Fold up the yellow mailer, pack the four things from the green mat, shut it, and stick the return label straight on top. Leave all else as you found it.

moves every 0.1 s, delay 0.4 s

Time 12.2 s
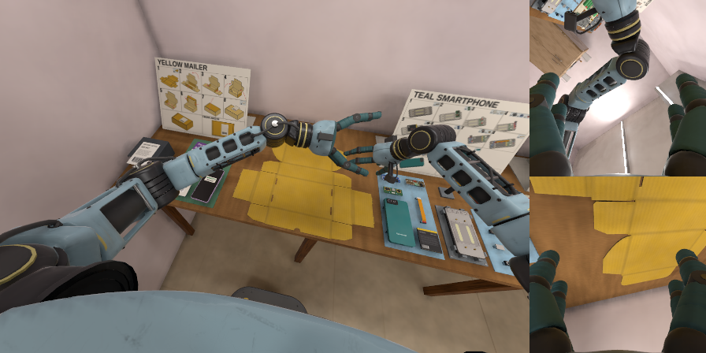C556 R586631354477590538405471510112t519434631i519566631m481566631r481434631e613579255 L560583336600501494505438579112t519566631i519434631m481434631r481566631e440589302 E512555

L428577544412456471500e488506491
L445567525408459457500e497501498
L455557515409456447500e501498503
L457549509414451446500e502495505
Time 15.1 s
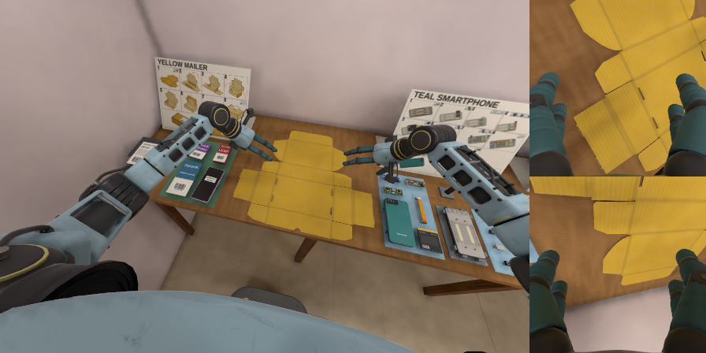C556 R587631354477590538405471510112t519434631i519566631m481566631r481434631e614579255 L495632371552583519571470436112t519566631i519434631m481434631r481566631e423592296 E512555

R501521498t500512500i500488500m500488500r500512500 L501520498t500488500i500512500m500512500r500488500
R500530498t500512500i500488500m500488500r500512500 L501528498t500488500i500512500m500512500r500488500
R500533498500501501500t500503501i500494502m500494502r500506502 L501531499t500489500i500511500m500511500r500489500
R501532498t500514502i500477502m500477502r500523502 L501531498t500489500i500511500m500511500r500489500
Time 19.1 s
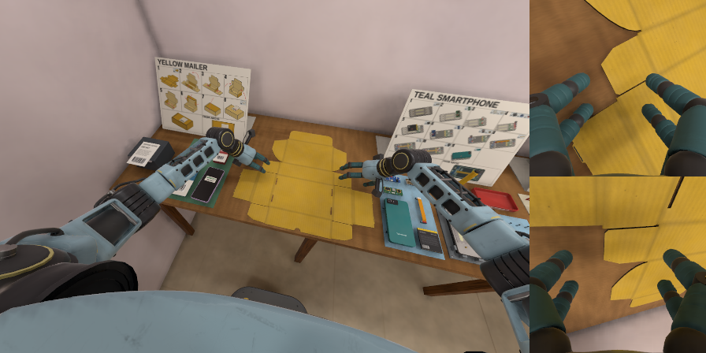C556 R587651354476589539405470510090t519447631i519553631m481553631r481447631e608586256 L495653371552583519571470436055t519535631i519465631m481465631r481535631e428598293 E512555

Lm500499501
Lm500498501
hold
R500500499 Lm500496501
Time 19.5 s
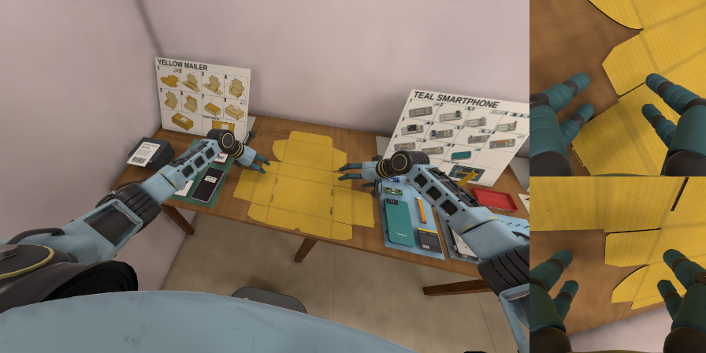C556 R587653354476589538405470510090t519447631i519553631m481553631r481447631e608586257 L495655371552583520571470436055t519535631i519465631m481465631r481535631e429598293 E512555

Lm500496502
Lm500495502
R501502499
R501503499 Lm500494502
R501505499 L501504497
R501505499 Lm500493502
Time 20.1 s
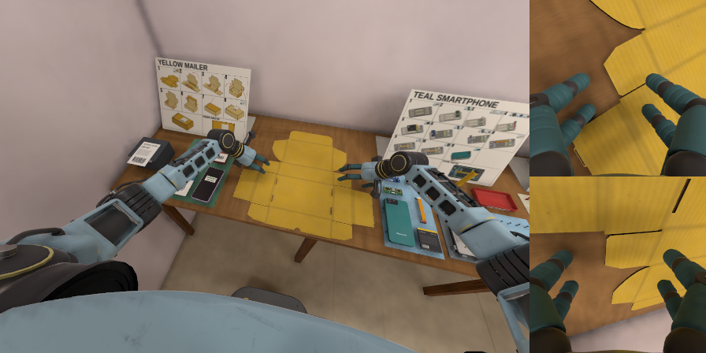C556 R587653354476589539405470510090t519447631i519553631m481553631r481447631e607587257 L495655371552583520571471436055t519535631i519465631m481467630r481535631e429598293 E512555

R500505499
Lm500493501
Lm500493501
Rt500499500 Lm500492501
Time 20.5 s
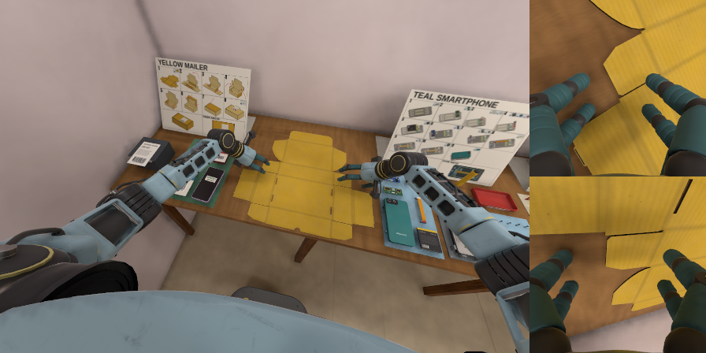C556 R587654355476589539405470510090t519447631i519553631m481553631r481447631e607587257 L495655372551583520571472436055t519535631i519465631m481467631r481535631e429598293 E512555

hold
hold
L501504498m500491500
R501503499t501498500e496505505 Le503503502
Re498508504 Le501508503
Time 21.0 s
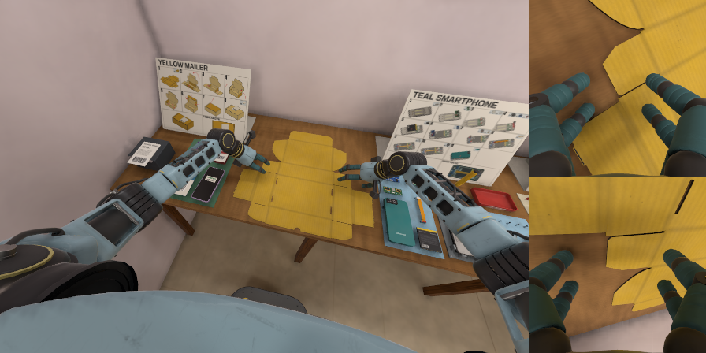C556 R587654355477589538405471510089t518448631i519553631m481553631r481447631e607587258 L495655372552583520571471436055t519535631i519465631m481466631r481535631e430598294 E512555

R501504499e499512504 Le500511503
Re499512504 Le500512503
Rt500497500 L500505498m500491501
hold
Lm500490501
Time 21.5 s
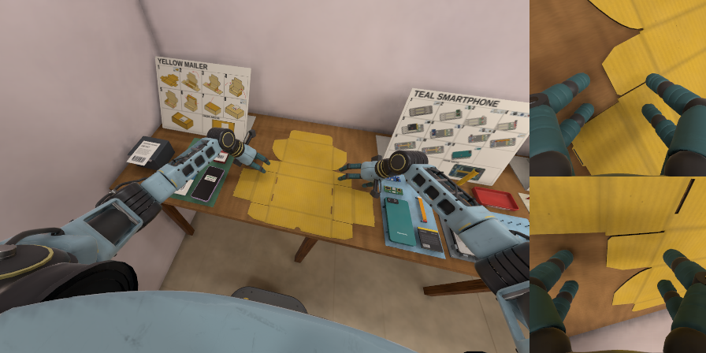C556 R587653355477590538405472510089t519448631i519553631m481553631r481447631e607587258 L496654372552583520571471436055t519535631i519465631m481465631r481535631e429598294 E512555

hold
hold
R498503494t500496500 L499503493
R496502488 L497502486m500489501
